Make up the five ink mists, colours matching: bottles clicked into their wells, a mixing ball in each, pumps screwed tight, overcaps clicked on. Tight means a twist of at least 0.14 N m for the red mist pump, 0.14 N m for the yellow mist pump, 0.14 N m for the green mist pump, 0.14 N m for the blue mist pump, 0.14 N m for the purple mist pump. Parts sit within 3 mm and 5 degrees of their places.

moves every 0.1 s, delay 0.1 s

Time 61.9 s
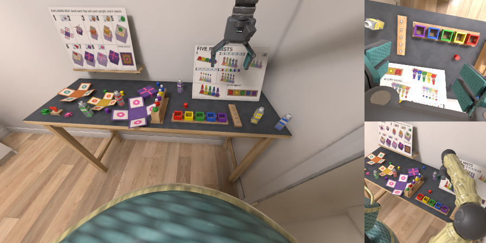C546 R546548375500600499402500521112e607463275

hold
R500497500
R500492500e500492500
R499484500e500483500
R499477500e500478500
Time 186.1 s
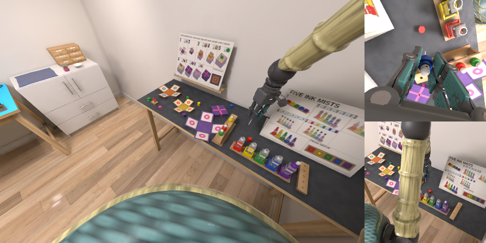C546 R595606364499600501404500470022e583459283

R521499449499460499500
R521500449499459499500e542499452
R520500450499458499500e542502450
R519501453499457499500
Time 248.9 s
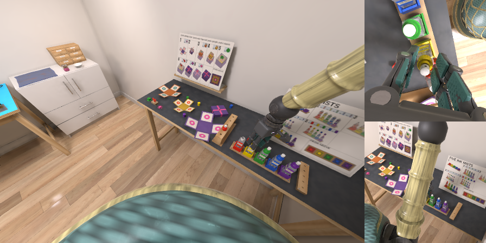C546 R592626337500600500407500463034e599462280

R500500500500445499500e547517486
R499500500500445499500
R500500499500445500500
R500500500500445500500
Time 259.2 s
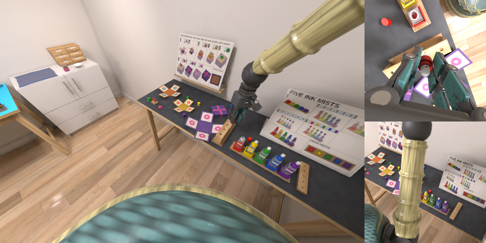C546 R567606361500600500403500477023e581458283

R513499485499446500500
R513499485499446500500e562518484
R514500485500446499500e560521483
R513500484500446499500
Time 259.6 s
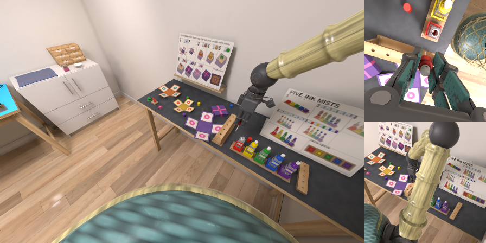C546 R573605354500600500449500414023e606463276

R511500486500446500500
R510501488500449500500
R509502490500453500500
R506501492500460499500
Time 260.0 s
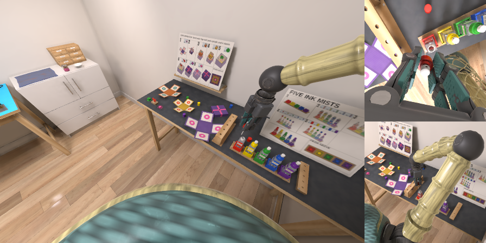C546 R578606349500600500524500403023e629474269

R504500493500469499500
R503500495499479499500e517514496
R502501497499488500500e512510498
R501501499500494500500
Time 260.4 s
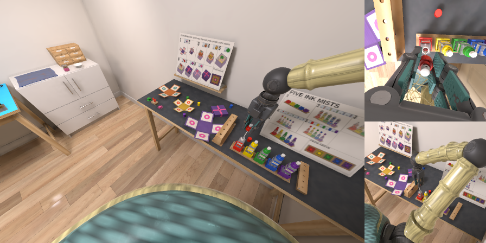C546 R580606346501600500562500421023e640481266

hold
R498499500500500500500
hold
R500500501500499500500
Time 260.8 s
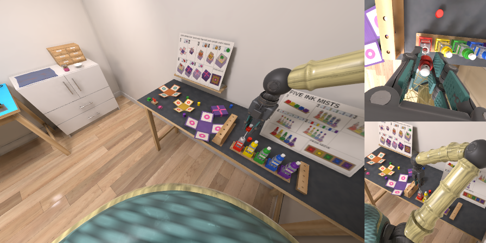C546 R580606346500600500564500423023e641482266

R500501501500494500500
R499505500500486500500
R500517500500471500500
R500529500500459500500
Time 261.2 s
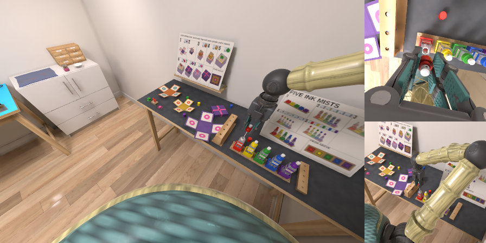C546 R580608346500600500575500434023e642484266

R500533501500456500500e520531518
R500529500500460500500e517528515
R499518499501470500500e511520509
R499508499501481500500
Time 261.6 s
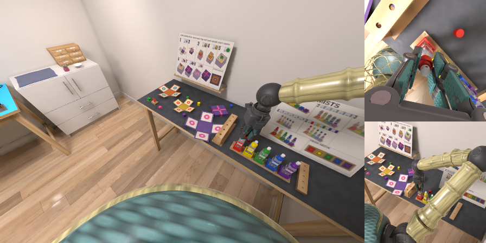C546 R580621346500600499599500489023e649496273

R499501500500491500500
hold
hold
hold
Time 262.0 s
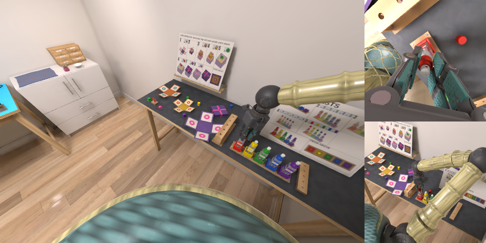C546 R580622346500600500600500501023e651498274

R500502499
R500504500
R500506500
R500507500
R499507500
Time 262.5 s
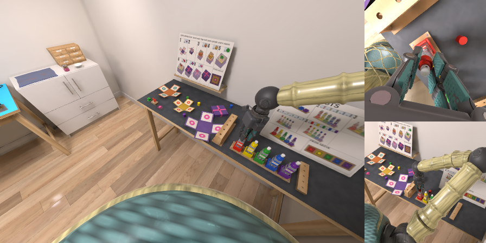C546 R580623346500600500600500501023e651499275

R499506500501504500500
R500504500501522500500
R500503500500542500500e487486504
R500503500500552500500
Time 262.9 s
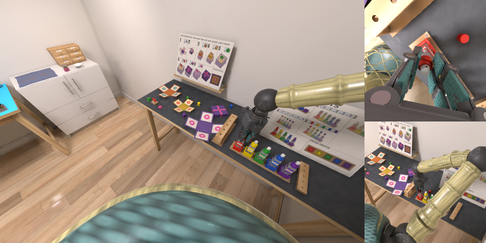C546 R580625346500600500599500488023e649498277

R500503500500554500500
R500503500500554500500e476478505
R500503500500555500500
R500503500500555501500
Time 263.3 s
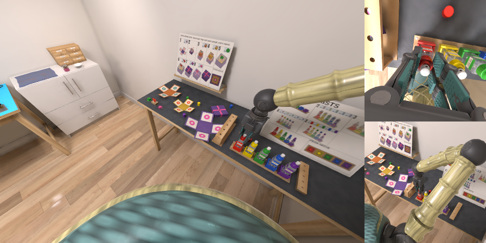C546 R580625346500600500562500422023e641489278

R499503500500555501500e468476508
R499503500500555500500
R500503500500554500500e461476509
R500503500500554500500
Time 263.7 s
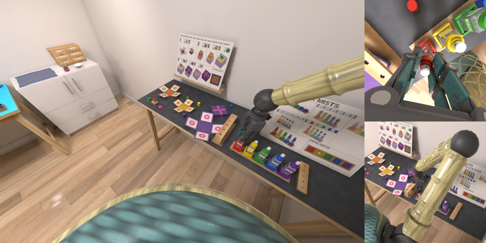C546 R580625346500600500487500401023e627478281

R499503500500555500500
R499503500500555500500
R499503500500554500500e455483511
R500503500500554500500
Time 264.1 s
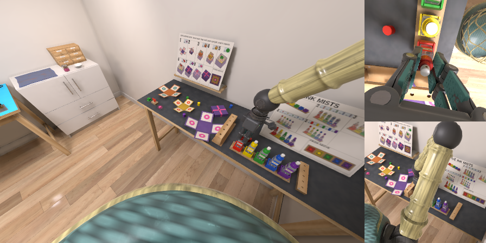C546 R580625346500600500420500440023e608468284

R500503500500555501500
R500503500500555501500
R499503500500554500500
R500503500500554500500
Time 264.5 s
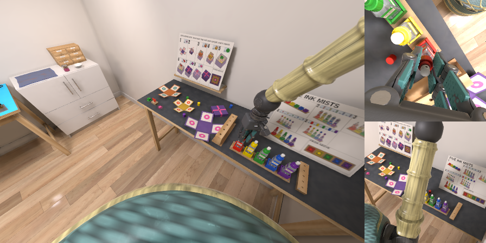C546 R580626346500600500401500516023e591463288

R500503500500555501500e465498510
R500503500500555501500
R500503500500553501500
R500503500500543500500
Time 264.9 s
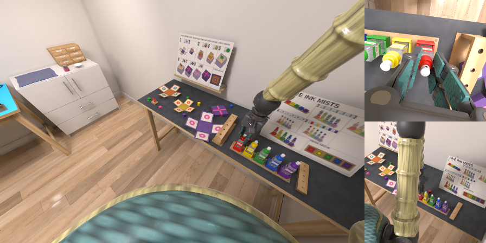C546 R580626346500600500443500582023e574461291

R499503500500531500500
R500503500500518500500
hold
hold
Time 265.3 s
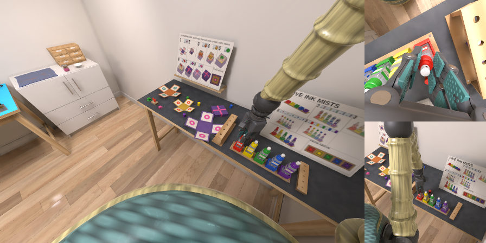C546 R580626346500600500487500599023e564461293

R500503500500500500511
hold
hold
hold
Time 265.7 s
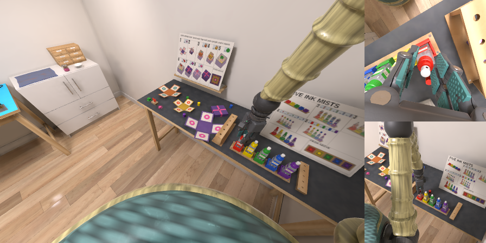C546 R580626346500600500488500599034e564461294

R499499500500496500500
R500499500500477500500e520499495
R500499500500457500500
R501499500500447500500
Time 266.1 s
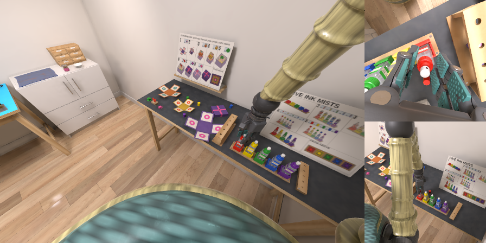C546 R580626346500600500474500596034e568461293

R500498500500444500500
R499498500500444500500
R499499500500445500500
R500500500500445499500e542508492
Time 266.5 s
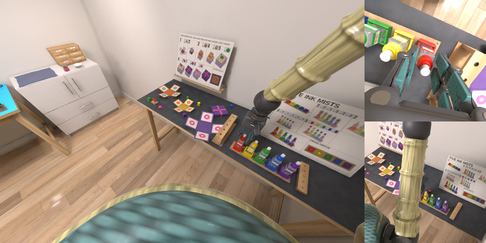C546 R580625346500600500412500547034e584462289

R500500500500445499500
R500500500500445500500
R500500500500445500500
R500500500500445500500
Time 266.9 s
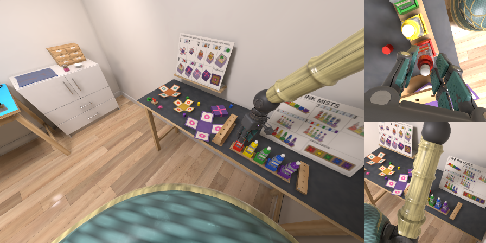C546 R580626346500600500406500467034e603466285

R499500500500445499500
R499500500500445499500e546524491
R499500500500444500500
R501501500500444500500
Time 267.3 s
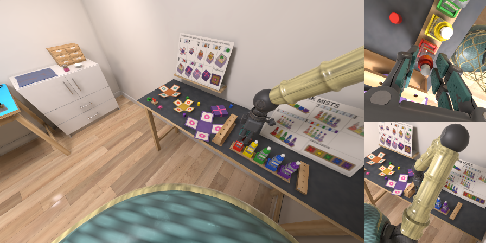C546 R580625346501600500461500408034e622475282

R501500500500445500500
R499500500500445500500
R498500500500445500500e531527495
R499500500500445500500
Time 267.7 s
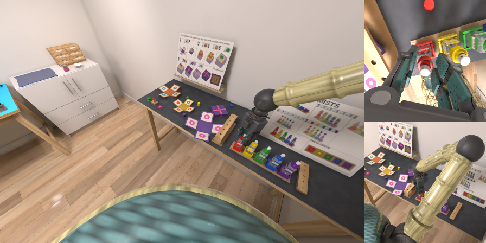C546 R580625346500600500541500409034e638486279

R500500500500446500500
R500500500500456500500e518519497
R499500499500469500500
R499500500500484500500
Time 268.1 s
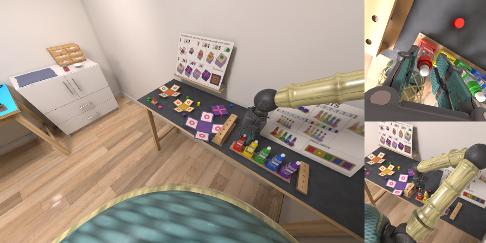C546 R580625346500600500593500462034e648496277

R499500500500495500500
hold
R500500500500500500466
R500500500
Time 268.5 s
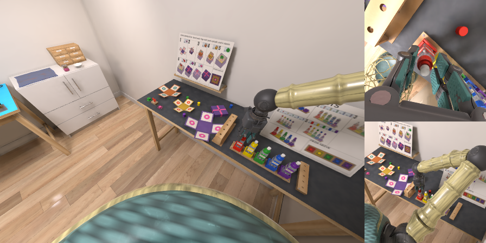C546 R580625346500600500597500476034e649497277

hold
hold
R500500500500504500500
R499501500500522500500e494493502
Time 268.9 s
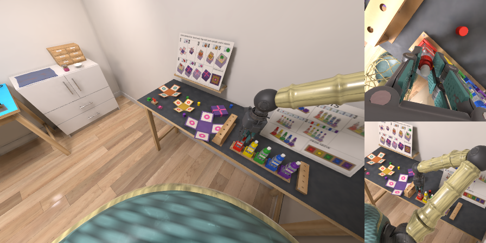C546 R580625346500600500597500476023e649497277

R499501500500542500500
R499502500500552500500e479479505
R499503500500555500500
R500503500500556500500e473477506
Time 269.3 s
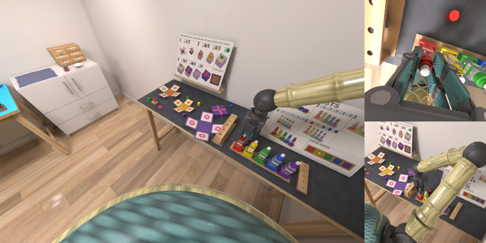C546 R580626346500600500573500432023e644492278

R500503500500556500500
R500503500500556500500e467475507
R500503500501556500500
R500503500501556500500
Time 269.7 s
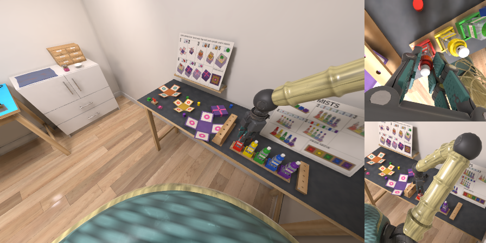C546 R580626346500600499499499400023e631481280

R499503500500556500500e456476510
R499503500500556500500
R500503500500557500500
R499503500500557500500
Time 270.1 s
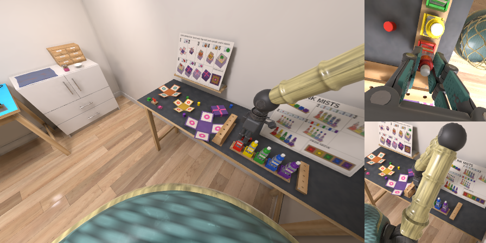C546 R580626346500600500426500433023e613471284

R499503500500556500500e454485512
R499503500500556500500
R500503500500556501500
R500503500500556500500
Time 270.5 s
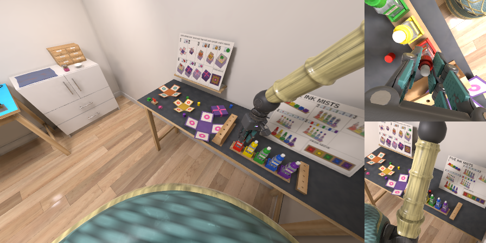C546 R580626346500600500401500510023e594464288

R499503500500556500500
R499503500500556501500
R500503500500555501500e467499509
R500503500500546500500
